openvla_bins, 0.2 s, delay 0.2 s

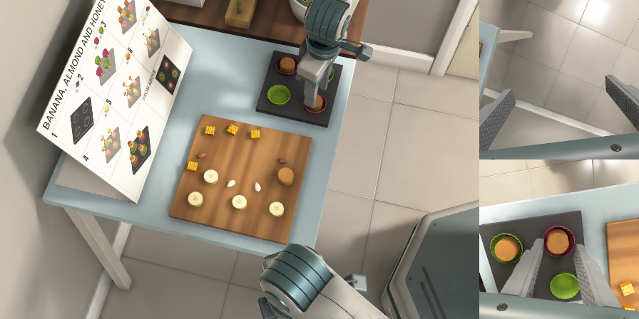R 170 -148 1455, 2 45 89, -53 76 -37, 43. L 75 264 1037, 2 45 89, 27 86 -44, 128. Base. Camera 1307, -2 -45 -89

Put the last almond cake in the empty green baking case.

112 165 111 128 128 128 86 128 128 128 128 128 128 255 128 128 128
